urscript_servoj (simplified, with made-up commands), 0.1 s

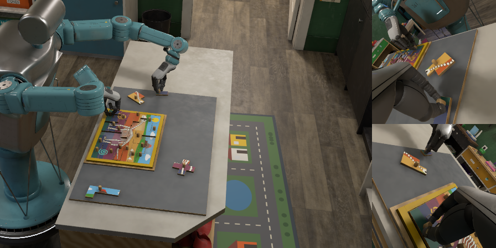R joints 121 11 -104 128 56 -79 102, 434 32 44, -5 -2 -100, 93 37 -6, 1, tips 15 35 125, 16 58 125, 6 44 69. L joints 107 34 -93 52 125 -98 -109, 608 255 36, 0 0 -100, 61 79 0, 1, tips 15 -35 125, 16 -57 126, 6 -44 69. Torso joints 97. Base. Camera 842 -1584 1271, -4 79 -61, 99 10 6
right: servoj([2.1089, 0.1946, -1.8125, 2.2348, 0.9847, -1.3811, 1.7737])
right: rq_move(252)
right: set_thumb([0.015, 0.035, 0.125])
right: set_index([0.016, 0.058, 0.125])
right: set_middle([0.006, 0.044, 0.069])
left: servoj([1.8720, 0.5911, -1.6145, 0.8991, 2.1858, -1.7054, -1.8995])
left: rq_move(252)
left: set_thumb([0.015, -0.035, 0.125])
left: set_index([0.016, -0.057, 0.126])
left: set_middle([0.006, -0.044, 0.069])
set_torso([0.097])
set_base([0.000, 0.000, 0.0000])

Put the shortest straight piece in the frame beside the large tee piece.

right: servoj([2.1111, 0.1988, -1.8008, 2.2208, 1.0173, -1.3700, 1.7487])
right: rq_move(255)
right: set_thumb([0.015, 0.039, 0.123])
right: set_index([0.016, 0.055, 0.124])
left: servoj([1.8711, 0.5906, -1.6149, 0.8978, 2.1853, -1.7049, -1.9008])
left: rq_move(255)
left: set_thumb([0.015, -0.039, 0.124])
left: set_index([0.016, -0.053, 0.125])
